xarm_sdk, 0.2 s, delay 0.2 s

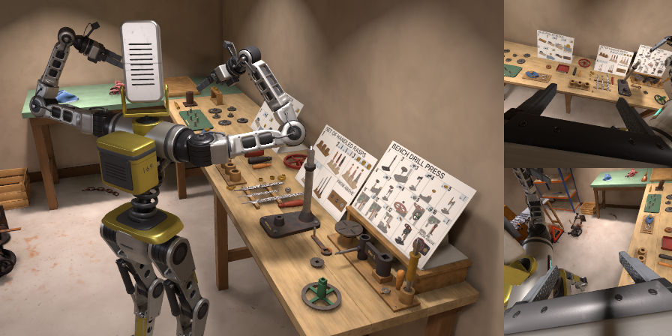R 270 -106 566, 8 80 -59, 99 -11 -1, 110. L 248 319 600, 67 -54 -50, -64 -77 -3, 110. Base. Camera -1025 -1032 1005, 78 45 -44, 51 -86 1
right.set_servo_cartesian([270.0, -106.4, 566.2, -178.8, -54.0, 82.7])
right.set_gripper_position(850)
left.set_servo_cartesian([247.7, 319.5, 600.1, -176.5, -59.9, -42.9])
left.set_gripper_position(850)
base.move(0.0, 0.0, 0.0)

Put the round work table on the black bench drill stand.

right.set_servo_cartesian([269.6, -106.9, 566.3, -178.8, -54.0, 82.7])
left.set_servo_cartesian([247.2, 319.0, 600.4, -176.4, -59.9, -42.9])
base.move(51.4, -7.0, -14.8)
